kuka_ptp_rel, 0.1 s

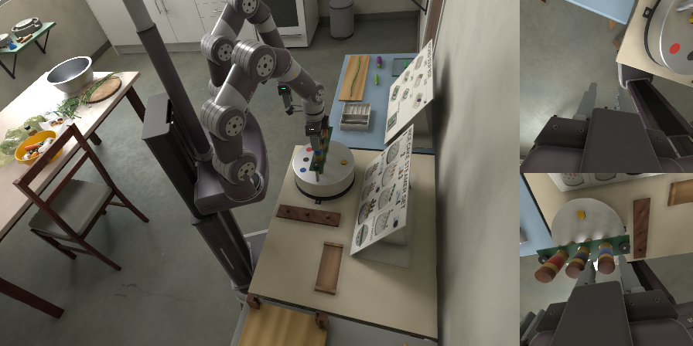R joints -32 5 37 104 -1 34 57, 337 -16 268, 0 -1 -100, -42 -91 1, 44. L joints 27 8 31 124 1 16 -46, 291 306 228, 0 -1 -100, -32 -95 1, 36. Torso joints 821. Base. Camera 182 -858 1116, -6 67 -74, 97 -14 -21

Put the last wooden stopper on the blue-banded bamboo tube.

R: PTP_REL {A1 0.02, A2 -0.25, A3 -0.24, A4 0.03, A5 0.01, A6 0.46, A7 -0.03}
